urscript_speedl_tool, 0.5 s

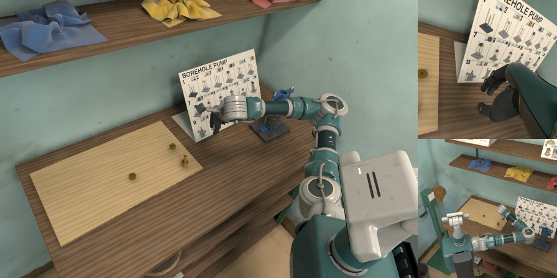R 108 728 747, -6 100 0, -8 -1 100, 21, tips 15 29 124, 24 64 125, 6 65 125, -10 40 66, -21 39 60. Base. Camera 886, 8 72 69, 99 -12 0

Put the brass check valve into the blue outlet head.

speedl(in_tool([0.178, -0.102, 0.084, 0.02, -0.09, 0.16]), a=5)
rq_move(198)
set_thumb([0.000, 0.000, 0.000])
set_index([0.000, 0.000, 0.000])
set_middle([0.000, 0.000, 0.000])
set_ring([0.000, 0.000, 0.000])
set_little([0.000, 0.000, 0.000])
set_base([0.000, 0.000, 0.000])
